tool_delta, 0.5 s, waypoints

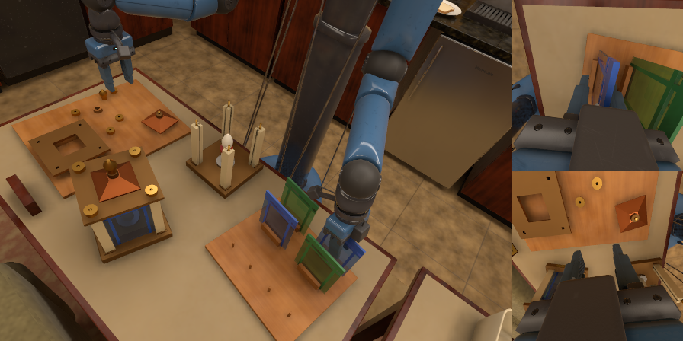R -291 543 706, 0 100 0, 66 0 75, 45. L 289 668 332, 14 98 -16, -77 0 -64, 27. Base. Camera 765, 10 77 63, 99 -13 0

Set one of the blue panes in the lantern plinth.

L500500500500500500473 B500500500
